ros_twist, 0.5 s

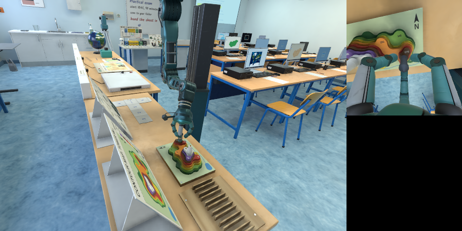R 45 379 904, 0 0 -100, -35 -94 0, 34, tips 0 -26 151, 22 13 151, -22 13 151. Base. Camera 224 1054 1407, -17 -86 -49, -99 15 7

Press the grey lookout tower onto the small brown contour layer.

twist: {linear: {x: 0.000, y: 0.000, z: 0.037}, angular: {x: 0.00, y: 0.00, z: 0.00}}
gripper: {position: 0.049}
thumb: {thumb_x: 0.000, thumb_y: -0.016, thumb_z: 0.002}
index: {index_x: 0.012, index_y: 0.008, index_z: 0.002}
middle: {middle_x: -0.012, middle_y: 0.008, middle_z: 0.002}
cmd_vel: {linear: {x: 0.000, y: 0.000}, angular: {z: 0.000}}
